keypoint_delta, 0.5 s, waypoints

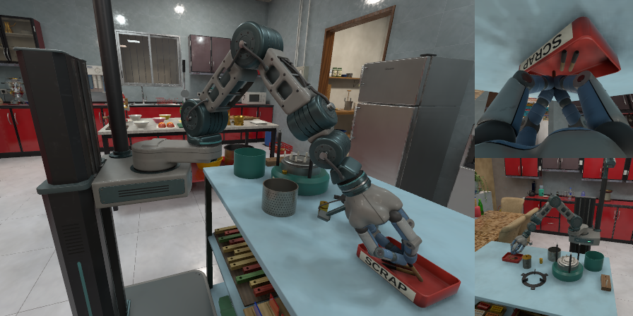R 347 316 382, 57 77 -29, 80 -45 39, 2, tips 0 -10 156, 11 0 157, 0 11 157, -10 0 157. Base. Camera 374, 1 29 96, 100 -2 0

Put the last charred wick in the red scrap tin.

R500500500492505497508496505t500495500i505500500m500505500r495500500 B500500500
